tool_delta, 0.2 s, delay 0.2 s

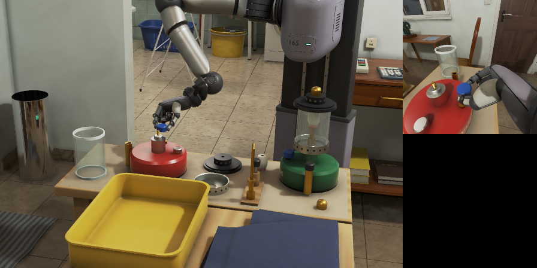R -103 611 1585, -27 65 -71, -94 -1 35, 13, tips 12 21 104, 13 57 105, 5 37 53, -9 36 47. Base. Camera 720, 1 37 93, 100 -2 0

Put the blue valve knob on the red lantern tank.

R495495509501500500487t503521493i503481493m500500500r500500500 B500500500
